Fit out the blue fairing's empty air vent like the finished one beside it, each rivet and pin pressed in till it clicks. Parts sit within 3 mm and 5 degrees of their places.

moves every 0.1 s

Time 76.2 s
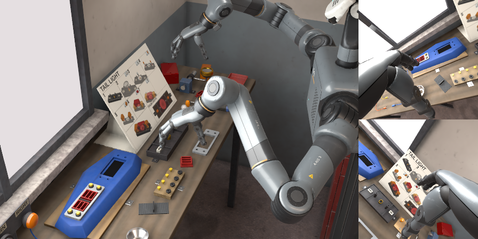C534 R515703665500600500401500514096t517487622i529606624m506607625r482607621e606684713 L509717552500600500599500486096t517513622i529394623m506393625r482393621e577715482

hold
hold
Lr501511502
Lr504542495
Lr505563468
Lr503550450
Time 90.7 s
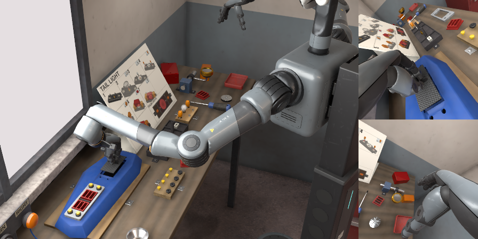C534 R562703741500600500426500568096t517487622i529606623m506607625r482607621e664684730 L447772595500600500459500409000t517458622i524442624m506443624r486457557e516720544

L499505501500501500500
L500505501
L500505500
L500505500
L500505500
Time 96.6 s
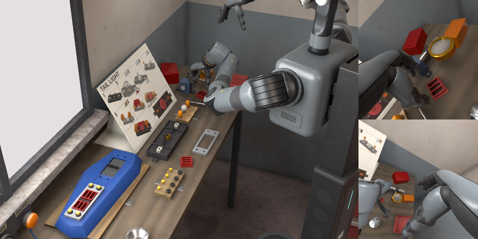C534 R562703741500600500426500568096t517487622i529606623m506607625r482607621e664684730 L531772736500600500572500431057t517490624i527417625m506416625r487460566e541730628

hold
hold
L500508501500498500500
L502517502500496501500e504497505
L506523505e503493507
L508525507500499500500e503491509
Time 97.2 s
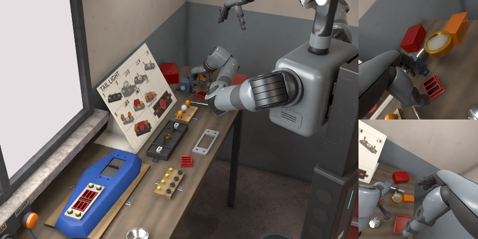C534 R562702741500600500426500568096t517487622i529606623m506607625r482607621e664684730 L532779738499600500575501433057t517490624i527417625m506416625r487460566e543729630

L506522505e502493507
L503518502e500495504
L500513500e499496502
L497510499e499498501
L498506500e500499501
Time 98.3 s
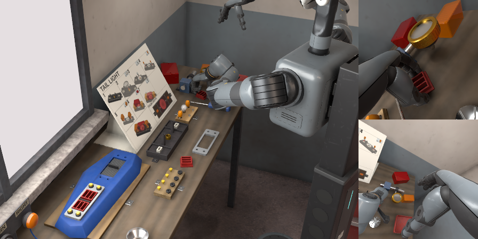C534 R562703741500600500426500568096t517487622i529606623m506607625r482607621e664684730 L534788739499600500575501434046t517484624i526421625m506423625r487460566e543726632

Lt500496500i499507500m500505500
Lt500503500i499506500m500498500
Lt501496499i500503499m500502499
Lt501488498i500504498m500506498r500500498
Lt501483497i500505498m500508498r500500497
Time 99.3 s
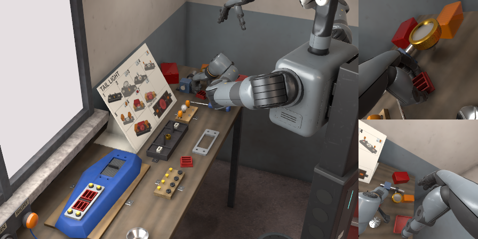C534 R562703741500600500426500568096t517487622i529606623m506607625r482607621e664684730 L534787739500600500575500434038t516481623i526427624m506426624r487460560e543726632

L500495500t502486498r500499497
L499489499
L497484497
L494480493r500499499
L491477483500499500500
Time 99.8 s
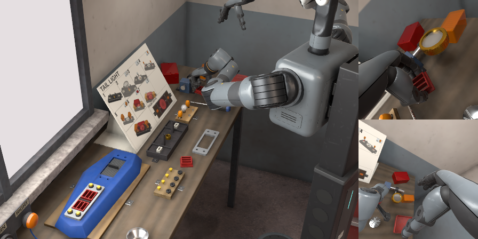C534 R562703741500600500426500568096t517487622i529606623m506607625r482607621e664684730 L532779737499600500575500434038t517481623i526427624m506426624r487459557e539725630

L490475472500498500500
L489474463500498500500r500499499e469504469
L489473457499498500500e470503465
L490474455499497500500e474504464
L491475455499497500500e478504465
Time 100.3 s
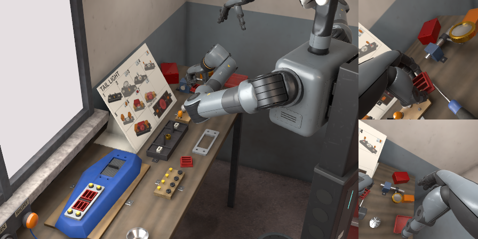C534 R562703741500600500426500568096t517487622i529606623m506607625r482607621e664684730 L527765715499600501578501437038t517481623i526427624m506426624r486457556e523728613

L490475454499497500500e480502464
L488476454499497500500
L485480453499497500500
L483483453499497500500
L481486453499497500500
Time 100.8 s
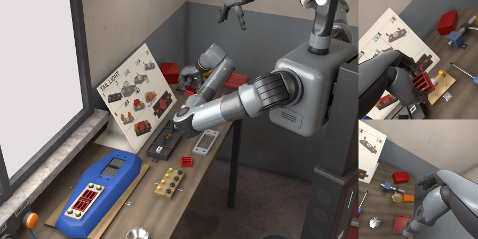C534 R562703741500600500426500568096t517487622i529606623m506607625r482607621e664684730 L518753688499600501582501442038t517481623i526427624m506426624r486457556e513729587

L479490453499497500500e489495455
L476494453499497500500
L474496453499497500500
L474498454499497500500
L474500454499497500500
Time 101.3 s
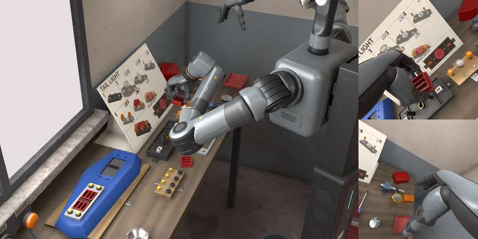C534 R562703741500600500426500568096t517487622i529606623m506607625r482607621e664684730 L505751665499600500584501446038t517481623i526427624m506426624r486457556e511726566

L473500455500497500500e505484450
L473500455500497500500e508481451
L472500455500497501500e511478453
L472501456500496501500e513475456
L470504458499496500500
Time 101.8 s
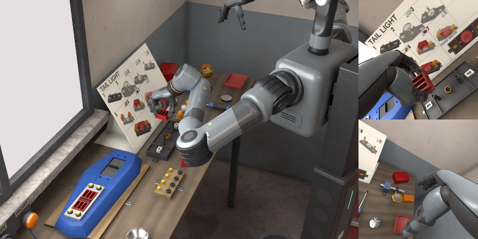C534 R562702741500600500426500568096t517487622i529606623m506607625r482607621e664684730 L490752640499600500588501452038t517481623i526427624m506426624r486457556e517715539

L469507459499497500500
L467510461500497500500
L465512463500497501500
L464515465500497501500
L463517466500497501500
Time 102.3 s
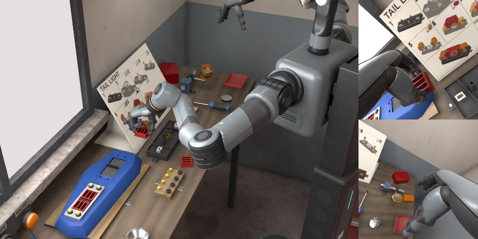C534 R562703741500600500426500568096t517487622i529606623m506607625r482607621e664684730 L471759620499600500590501457038t517481623i526427624m506426624r486457556e525705524

L463519468
L464519469499498500500e504498496
L468517473499497500500e502499498
L473514477500497501500e501500499
L479511482
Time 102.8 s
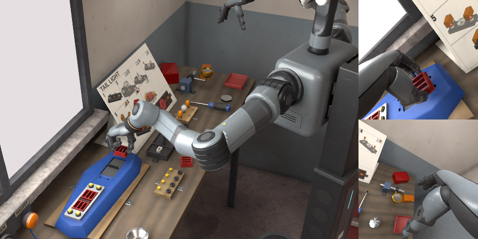C534 R562703741500600500426500568096t517487622i529606623m506607625r482607621e664684730 L453768605499600500592501461038t517481623i526427624m506426624r486457556e527704522

L485508487
L492504494
hold
hold
hold
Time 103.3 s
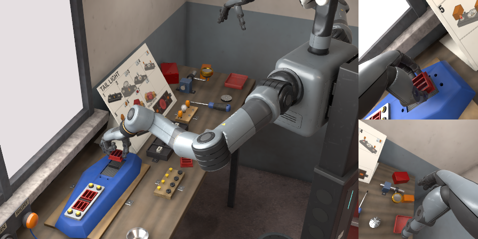C534 R562703741500600500426500568096t517487622i529606623m506607625r482607621e664684730 L450770603498600500592502461038t517481623i526427624m506426624r486457556e527704522

hold
hold
L499502499
L498504499
L499505500
L500505500
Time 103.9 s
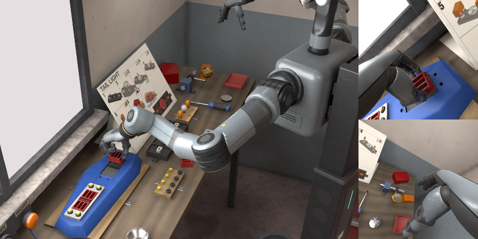C534 R562703741500600500426500568096t517487622i529606623m506607625r482607621e664684730 L450772603498600499592501461038t517481623i526427624m506426624r486457556e527706522

L500505500
L500505500
L500506500
L499505499
L499505498t501486498i500506500m500509497
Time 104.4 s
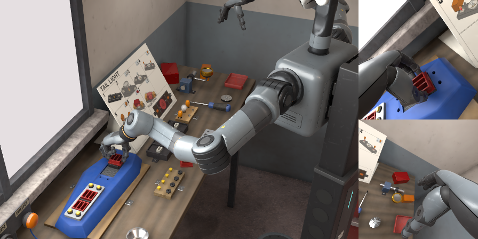C534 R562703741500600500426500568096t517487622i529606623m506607625r482607621e664684730 L449775603498600500592502461038t517481623i526427624m506426624r486457556e528708522

L500505498
L500505499
L500505500
L500506500
L500506500
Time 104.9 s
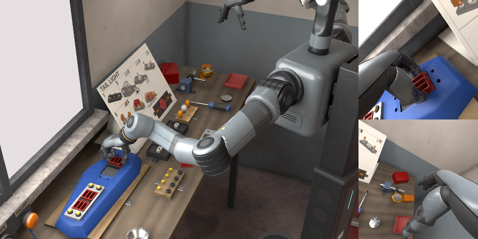C534 R562702741500600500426500568096t517487622i529606623m506607625r482607621e664684730 L450777602498600500592502460038t516481624i526427625m506427624r486457556e528709523

L500500500
hold
hold
hold
hold
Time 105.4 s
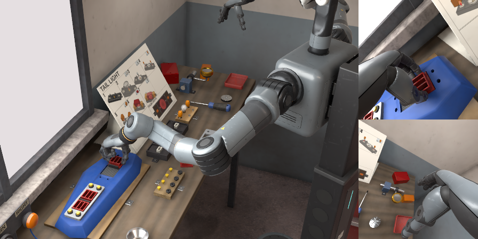C534 R562703741500600500426500568096t517487622i529606623m506607625r482607621e664684730 L450777602498600500592501461038t516481624i526427625m506427624r486457556e528709523

hold
L500501499t501491499i500504499m500505499
Lt500498500i500501500m500501500
Lt500501500i500499500m500499500
L500499500t500501500i500499500m500499500
L500495500t500502500i500498500m500498500
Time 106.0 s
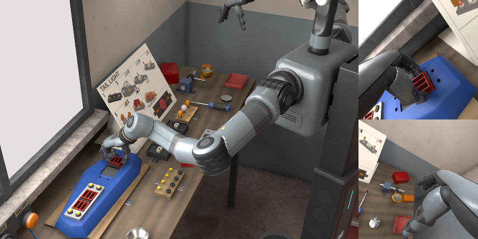C534 R562703741500600500426500568096t517487622i529606623m506607625r482607621e664684730 L450777602498600499592501461041t516482624i526425625m506425624r486457556e528709523

L500489500t500503500i500498500m500498500
L500483500t500507500i501492500m500493500r500501502
L502480502500501500500t500507500i501491499m500492500r500501505
L505481504500506500500i501494499r500501505
L507484506500512500500r500501506
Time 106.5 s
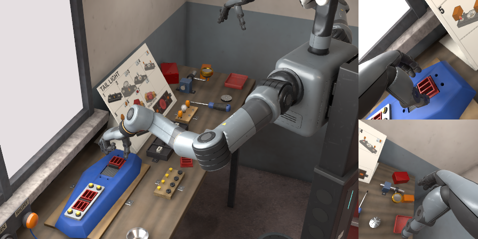C534 R562703741500600500426500568096t517487622i529606623m506607625r482607621e664684730 L450768603498600500590502457057t516490624i527416625m506417624r487459561e528703521

L509486507500515500500r500501505
L510488508500517499500r500501504
L511489509500518499500t501500500
L510488509500517500500r500500501
L509489507500515500500e499477501
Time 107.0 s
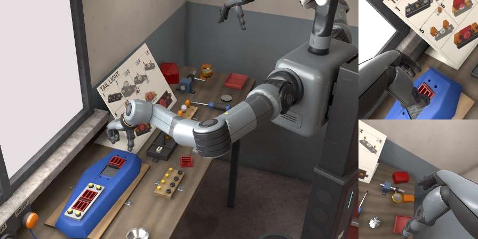C534 R562703741500600500426500568096t517487622i529606623m506607625r482607621e664684730 L456762607498600500573501431058t517490624i527416624m506417624r487460566e527691520

L508492506500513500500i500501500
L506494505500509500500
L504496503500506499500
L502498501500504499500
L501499500
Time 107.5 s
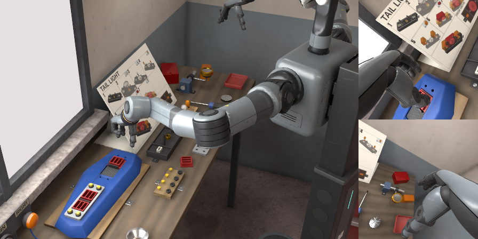C534 R562703741500600500426500568096t517487622i529606623m506607625r482607621e664684730 L459759609499600500560501420058t517490624i527417624m506417624r487460566e526686521

hold
hold
B500500501
B499500508
B496500522
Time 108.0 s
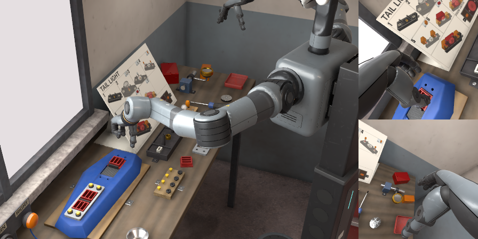C534 R560703740500600500425500567096t517487622i529606623m506607625r482607621e663684730 L459759607499600500561501421058t517490624i527417624m506417624r487460566e527685521

L500500499 B493500539
R499499497 L500500497 B491500554
L500500496 B490499563
L500500497 B488499569
R500500499 B488499571
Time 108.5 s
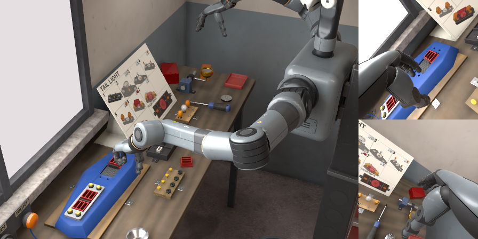C534 R536703719501600500413500549096t517487622i529606623m506607625r482607621e641684731 L467759566499600500577500436058t517490624i527417624m506416624r487460566e550685499

B488499569
B489499564
R500500501 B490499554
B493500542
L499500502 B495500527
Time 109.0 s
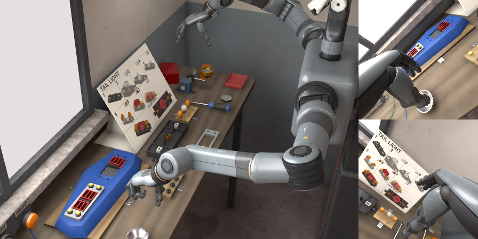C534 R518702694500600501404500529096t517487622i529606623m506607625r482607621e616684728 L482759531499600500589501454058t517490624i527417624m506417624r487460566e580685482

R500501503 B498500512
R501501503 L499499503
hold
R500500501
hold
